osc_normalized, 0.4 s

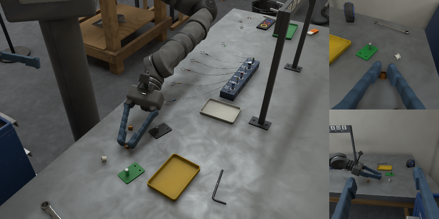R 466 -38 1050, 56 82 -7, 82 -55 15, 124. L 607 232 885, 77 -46 -44, -51 -86 0, 14. Camera 1202 269 1486, -76 9 -64, 13 99 -2

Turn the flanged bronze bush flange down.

[0.000, 0.000, 0.000, 0.000, 0.000, 0.000, -1.00, -0.007, 0.007, -0.006, 0.000, 0.000, 0.000, 0.80]
